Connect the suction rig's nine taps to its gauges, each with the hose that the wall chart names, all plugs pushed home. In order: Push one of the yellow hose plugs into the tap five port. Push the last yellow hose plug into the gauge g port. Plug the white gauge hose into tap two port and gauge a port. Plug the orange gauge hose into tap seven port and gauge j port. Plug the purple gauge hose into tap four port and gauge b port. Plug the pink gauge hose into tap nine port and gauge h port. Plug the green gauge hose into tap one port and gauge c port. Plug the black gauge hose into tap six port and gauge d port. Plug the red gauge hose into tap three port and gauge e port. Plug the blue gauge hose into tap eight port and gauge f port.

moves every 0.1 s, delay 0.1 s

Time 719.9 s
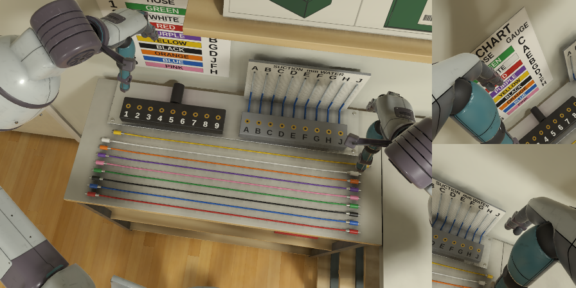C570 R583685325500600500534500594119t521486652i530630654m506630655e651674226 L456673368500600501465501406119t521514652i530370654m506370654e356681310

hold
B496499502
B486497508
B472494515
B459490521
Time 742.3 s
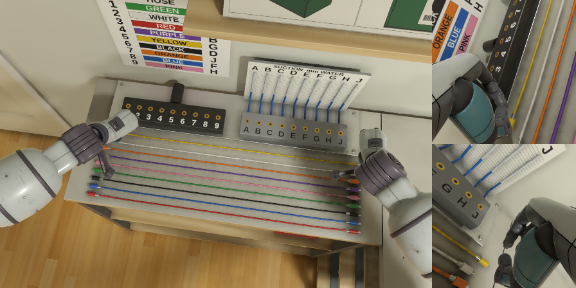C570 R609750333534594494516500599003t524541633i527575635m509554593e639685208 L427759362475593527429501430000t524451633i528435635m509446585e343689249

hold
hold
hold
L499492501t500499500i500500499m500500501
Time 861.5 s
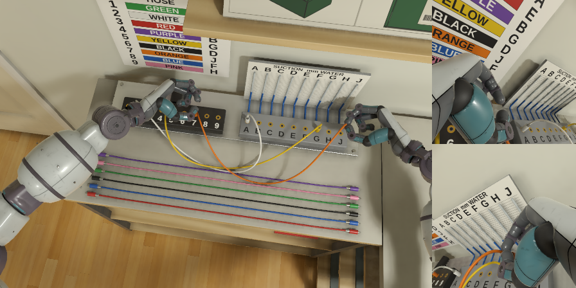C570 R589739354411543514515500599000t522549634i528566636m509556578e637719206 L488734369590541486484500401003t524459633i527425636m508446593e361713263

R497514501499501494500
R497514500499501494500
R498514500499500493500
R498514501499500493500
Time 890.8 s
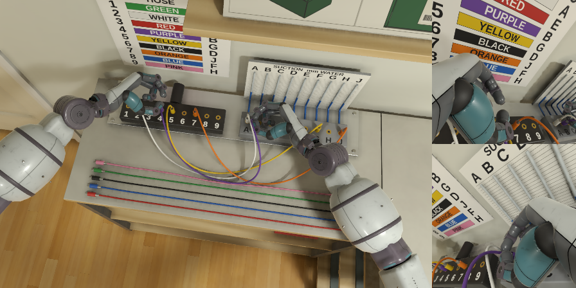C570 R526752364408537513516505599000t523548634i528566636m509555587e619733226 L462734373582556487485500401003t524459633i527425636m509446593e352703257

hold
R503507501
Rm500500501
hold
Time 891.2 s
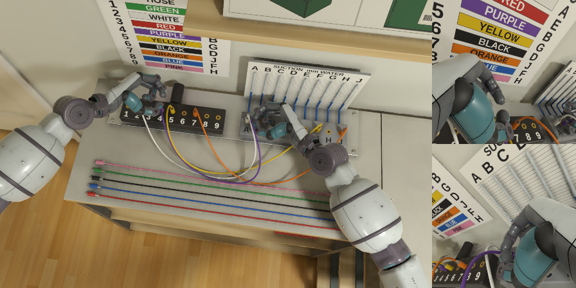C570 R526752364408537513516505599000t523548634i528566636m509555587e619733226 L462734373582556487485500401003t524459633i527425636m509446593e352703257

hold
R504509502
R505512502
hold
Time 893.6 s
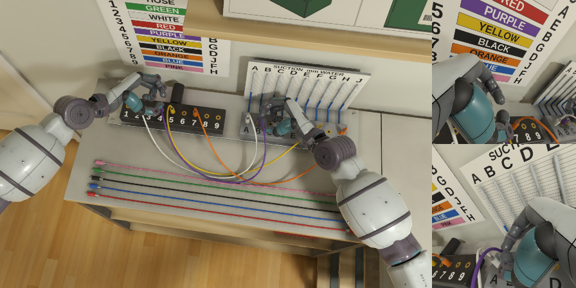C570 R532752366416553513515500599000t523548634i528566636m509554586e620725228 L462734373582556487485500401003t524459633i527425636m509446593e352703257

R500516500
hold
R500513500
hold
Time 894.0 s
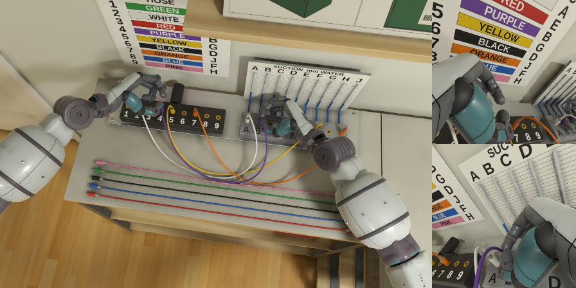C570 R532753366416553513515499599000t523548633i528566635m509555588e620726228 L462734373582556487485500401003t524459633i527425636m509446593e352703257

R500514500
hold
R500515500
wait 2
R500510501
R500506500
R500502500
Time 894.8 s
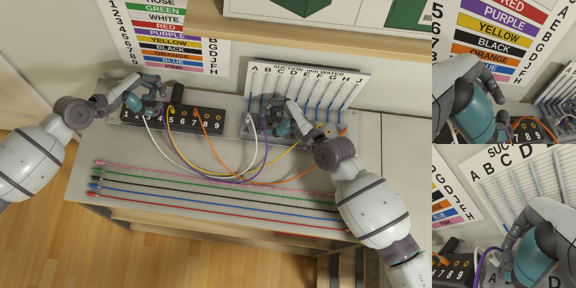C570 R532753366416553513515500599000t523548633i528566635m509555588e620726228 L462734373582556487485500401003t524459633i527425636m509446593e352703257

R500499500
Ri501495498m500500501
hold
hold
Rm500500499
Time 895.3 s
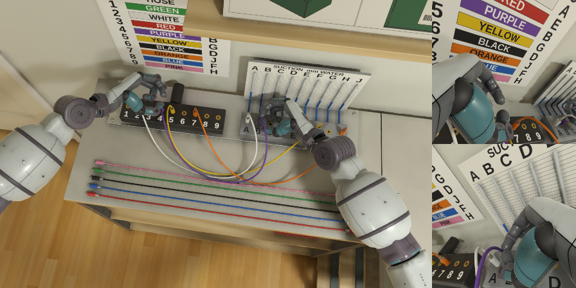C570 R532753366416553512515500599000t523548634i528567636m509554588e620726228 L463734373582556487485500401003t524459633i527425636m509446593e352703257

Rt502505498i501496498m499500500
Rt502500499i500501499m500500502
Rt501495499i499506499m500500504
Rt501493499i499508499m500500504
Ri499507500
hold
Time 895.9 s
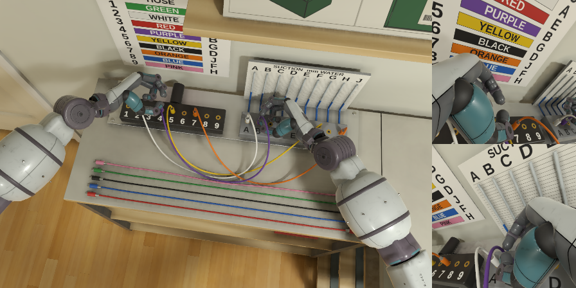C570 R532752366416553512515500599001t524542633i527574635m509554592e620725228 L462734373582556487485500401003t524459633i527425636m509446593e352703257

hold
hold
R501498500500500499500 L499498500500500501500
R503493500500500497500 L497494501501500503500
R506486498499500492500 L495489500501500507500
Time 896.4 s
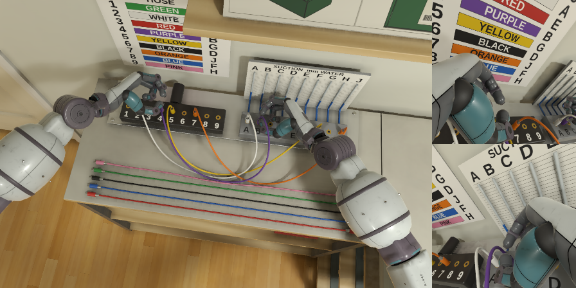C570 R532752366417555512515500599003t524541633i527575635m508554592e620724228 L462733373581557488485500401003t524459633i527425636m509446593e352702257

R508481497498500487500 L492486499501500513500
R511477495498500483500e507460502 L490483498502500517500
R515477492498500481500e507458501 L488485496503500519500
R519477488498500480500 L485487493503500519500
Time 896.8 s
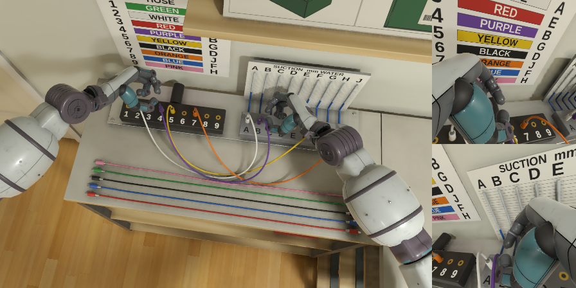C570 R538743363432572511515500599003t524541633i527575635m508554592e623709229 L457728373566574490485500401003t524459633i527425636m509446593e352690257

R522479484497500480500 L482489490502500519500
R526480479497500480500 L480492486502500519500
R530482474497500480500 L478494483502500519500e493476489
R534486470497499481500 L477496480502500519500
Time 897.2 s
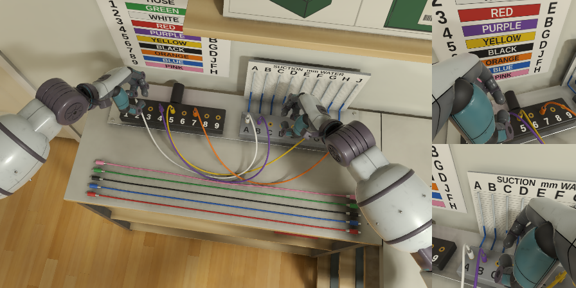C570 R550736354455589508515499599003t524541633i527575635m508554592e628696224 L447725367544590494486500401003t524459633i527425636m509446593e349680253

R536489467497499482500e516479479 L476498477502501519500
R538494465497499482500e517481476 L474503475502501518500
R538497465497499482500e517485474 L474505475502500517500
R537501464497500483500e516490474 L474508474501500517500
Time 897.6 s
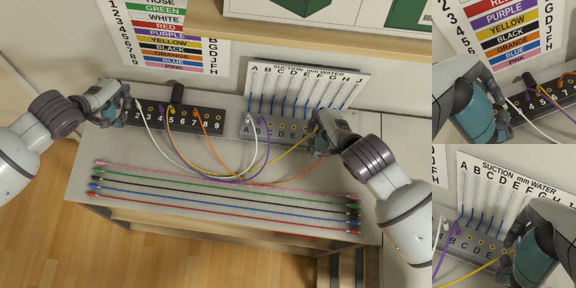C570 R567733339480598504514498599003t524541633i527575635m508554592e636688212 L435726357519598498486501401003t524459633i527425636m509446593e343675246

R537504464497500484500e515492474 L476511474501501516500
R537510464496500484500e515495473 L476515474501501516500
R536513465496499483500e513499475 L477518474501500516500
R534519466496499483500e512502476 L478523475501500517500
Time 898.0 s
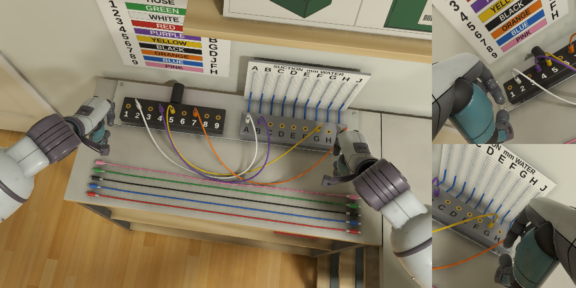C570 R582736325501600501515499599003t524541633i527575635m508554592e641686203 L424731348498600501485501401003t524459633i527425636m509446593e338675241

R531523469497500483500e510503479 L480527477501500517500
R525528474497500484500e507504485 L484532481501500516500
R517530482497500485500e502505496 L489534486501500515500
R511530489497500488500e500505501 L493533491500500512500
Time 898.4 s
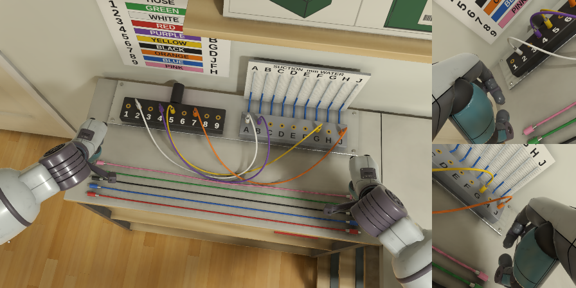C570 R596747311527596497514499599003t524541633i527575635m508554592e646688193 L414744338473596505486501401003t524459633i527425636m509446593e335677238

R505527494498500493500 L497530495500500507500
R502518498499500497500 L500519498500501503500
R500509498 L500510498
hold
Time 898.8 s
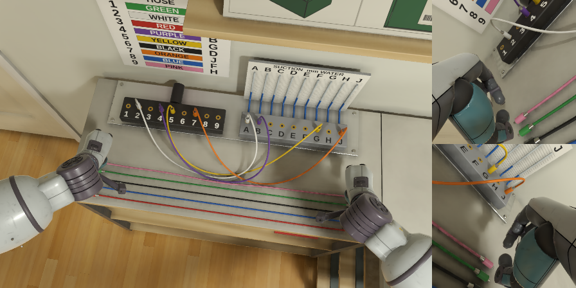C570 R598755309534594495514500599003t524541633i527575635m508554592e646690194 L413753337466594506485501401003t524459633i527425636m509446593e336679239

hold
hold
R498509501500500499500 L502509500500500501500
R495518502500500498500 L505517500501499502500
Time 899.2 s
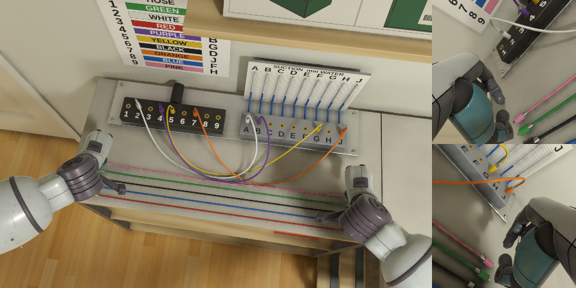C570 R598756309534594495514500599003t524541633i527575635m508554592e645691194 L413754337466594506485501401003t524459633i527425636m509446593e337679240

R495523502500499497500 L505522500501499502500e508501510
R497521501501499497500 L504521500501499502500e507502509
R498519500e497504506 L503518500
R498516500 L501516499
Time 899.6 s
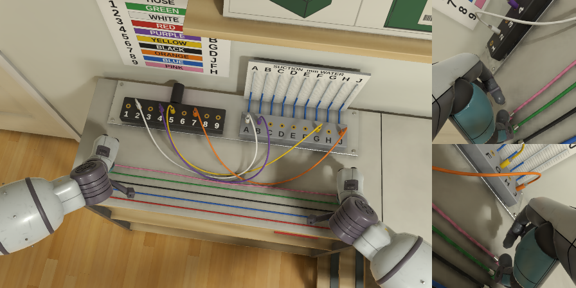C570 R596765310537593496513499599003t524541633i527575635m508554592e644694197 L415763337463593506487501401003t524459633i527425636m509446593e340681244

R498513500 L500514500
R499512500 L500512500
R500509500 L500508500
R501506500 L500506499
